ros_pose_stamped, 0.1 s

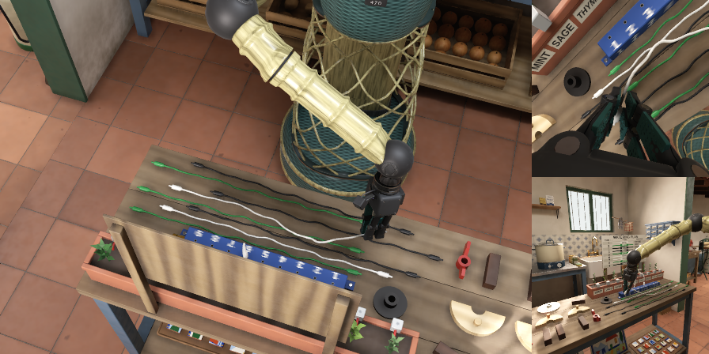R 820 72 910, 30 -4 -95, -87 -41 -26, 11. Base. Camera 1556 -59 2308, -51 -10 -85, -18 98 0
pose: {position: {x: 0.8198, y: 0.0718, z: 0.9095}, orientation: {x: -0.829, y: 0.537, z: -0.139, w: 0.066}}
gripper: {position: 0.0108}
base: {forward: 0.0000, left: 0.0000, turn_left: 0.000}

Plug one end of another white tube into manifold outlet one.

pose: {position: {x: 0.8155, y: 0.0618, z: 0.9163}, orientation: {x: -0.854, y: 0.478, z: -0.186, w: 0.083}}
gripper: {position: 0.0000}
